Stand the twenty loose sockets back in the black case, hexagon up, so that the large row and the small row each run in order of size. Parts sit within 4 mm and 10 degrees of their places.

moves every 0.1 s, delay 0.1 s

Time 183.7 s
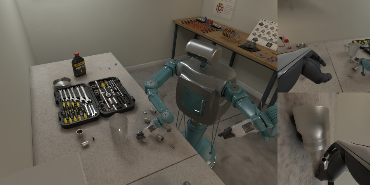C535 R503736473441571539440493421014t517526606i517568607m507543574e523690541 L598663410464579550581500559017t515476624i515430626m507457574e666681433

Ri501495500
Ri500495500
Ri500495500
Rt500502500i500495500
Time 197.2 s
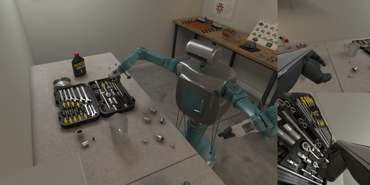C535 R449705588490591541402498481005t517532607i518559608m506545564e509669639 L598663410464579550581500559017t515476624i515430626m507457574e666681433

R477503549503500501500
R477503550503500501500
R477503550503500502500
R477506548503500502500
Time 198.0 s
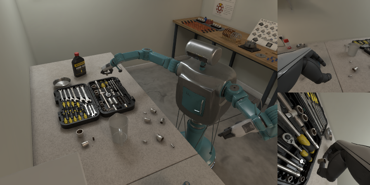C535 R432712625488587548402497481005t517532607i518559608m506545564e519676651 L598663410464579550581500559017t515476624i515430626m507457574e666681433

R497522506
R499518502
R499514501
R500509501
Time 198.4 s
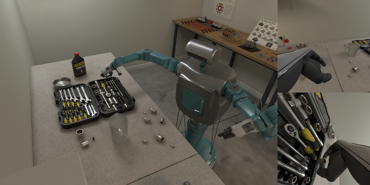C535 R431720627488587548402497481005t517532607i518559608m506545564e519677651 L598663410464579550581500559017t515476624i515430626m507457574e666681433

R500504500
hold
hold
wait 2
R500501499504499501500
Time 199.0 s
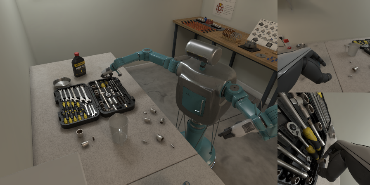C535 R431721627488587548402497481005t517532607i518559608m506545564e519677651 L598663410464579550581500559017t515476624i515430626m507457574e666681433

R500503499508499503500t500502499
R500505499509500503500
R500504499508500503500
R500505500
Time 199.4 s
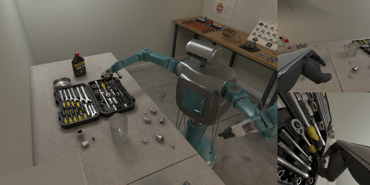C535 R430722627484580558402495480005t517532607i518559608m506545564e518677650 L598663410464579550581500559017t515476624i515430626m507457574e666681433

R500506501
R500505501
R500503500
R500502500
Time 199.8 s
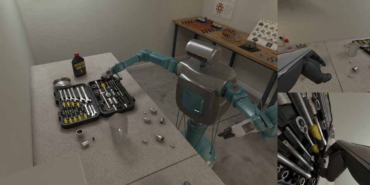C535 R430724627483579558402494480005t517532607i518559608m506545564e518677650 L598663410464579550581500559017t515476624i515430626m507457574e666681433

R500502500
hold
R500501499499500500500
R500501499497500500500
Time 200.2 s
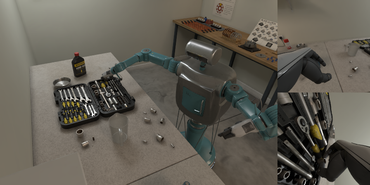C535 R430725627483580558402494479005t517532607i518559608m506545564e518677650 L598663410464579550581500559017t515476624i515430626m507457574e666681433

R500501500495500499500
R500500502490500498500
R499500503486500498500
R499500503487500498500
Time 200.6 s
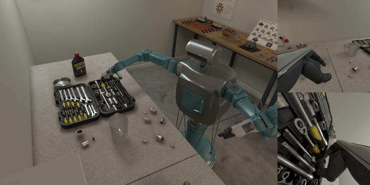C535 R430726627485587547402494480005t517532607i518559608m506545564e520678652 L598663410464579550581500559017t515476624i515430626m507457574e666681433

R500500503490500498500
R500500502493500499500
R499499501495500500500
hold
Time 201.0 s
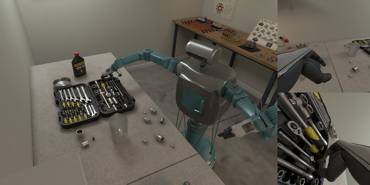C535 R430726628487592537402494481005t517532607i518559608m506545564e522678654 L598663410464579550581500559017t515476624i515430626m507457574e666681433

R500500501
hold
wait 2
Rt500501499i500498499
Rt500500501i500499500
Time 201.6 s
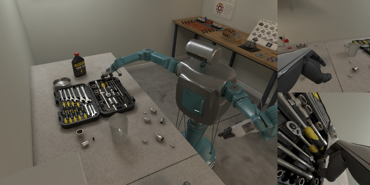C535 R430726628487592537402493481005t517532607i518559608m506545564e522678654 L598663410464579550581500559017t515476624i515430626m507457574e666681433

Rt500499500i500501500
Rt500498500i500502500
Rt500497499i500503499
Rt500497500
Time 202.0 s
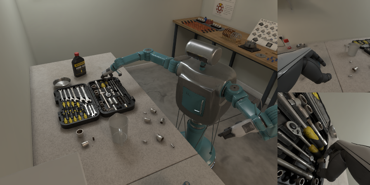C535 R430726628487592537402494481008t517530607i518561608m506545564e522678654 L598663410464579550581500559017t515476624i515430626m507457574e666681433

Rt500498500i500503500m500500501
hold
hold
hold
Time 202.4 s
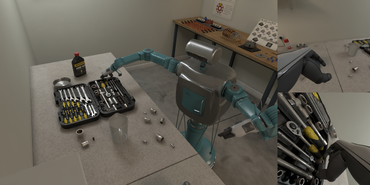C535 R430726628487592537402493481011t517528607i518564608m506545565e522678654 L598663410464579550581500559017t515476624i515430626m507457574e666681433

hold
hold
hold
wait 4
R501497503
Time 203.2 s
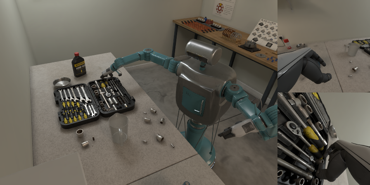C535 R430726628487592537402493481011t517528607i518564608m506545565e522678654 L598663410464579550581500559017t515476624i515430626m507457574e666681433

R501495505t500503499i500497499m500499509
R501496504t500506500i500494500
hold
Rt500504500i500495500
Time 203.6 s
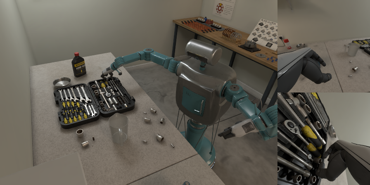C535 R431724630487592537402493481004t517532607i518560608m506543573e523678655 L598663410464579550581500559017t515476624i515430626m507457574e666681433

hold
Rt500501500
Rt500502500i500499500
Rt500502500
Rt500499499
Rt501500499i501497499m500500499
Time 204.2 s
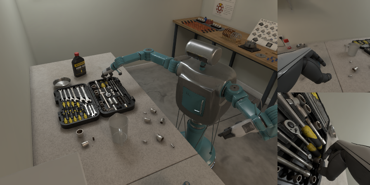C535 R431724629487592537402493481000t518535606i519556608m506544573e523678655 L598663410464579550581500559017t515476624i515430626m507457574e666681433

Rt500501500i500499500m500500501
R500502500t500501500i500498499m500500501
R500504500t500502499m500500498
R499503499t500499500i500500499m500501500
R499502498500500499500t500501500i500501501m500500501
R499502498m500500502
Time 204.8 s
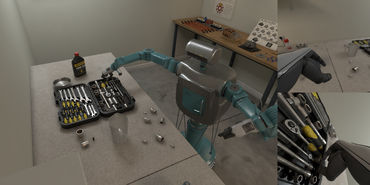C535 R430725629487592537402493481000t518536606i519555606m506544573e522678654 L598663410464579550581500559017t515476624i515430626m507457574e666681433

R499502498i499502502m500500501
R499503498
Ri499502502
hold
